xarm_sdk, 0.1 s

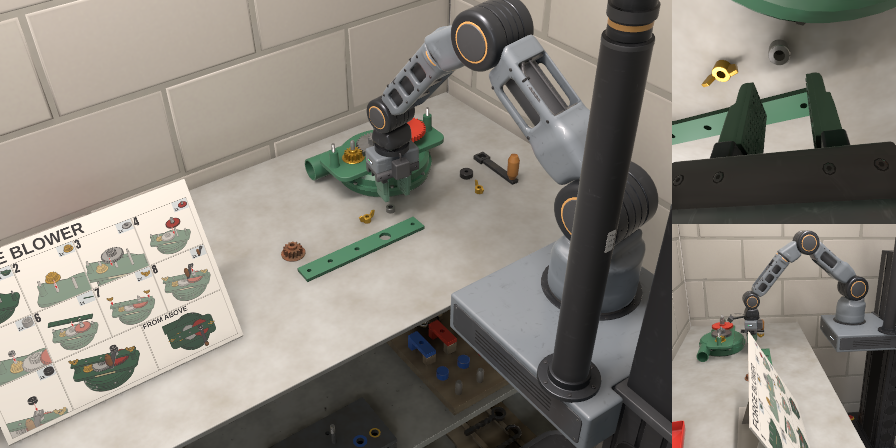R 540 63 65, 0 -1 -100, -13 -99 1, 36. Base. Camera -552 787 1015, 69 -37 -62, -52 -85 -7
arm.set_servo_cartesian([540.3, 62.7, 64.9, 179.7, -0.2, -7.6])
arm.set_gripper_position(326)
base.move(0.0, 0.0, 0.0)

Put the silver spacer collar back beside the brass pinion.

arm.set_servo_cartesian([538.3, 64.7, 57.8, 179.7, -0.2, -8.1])
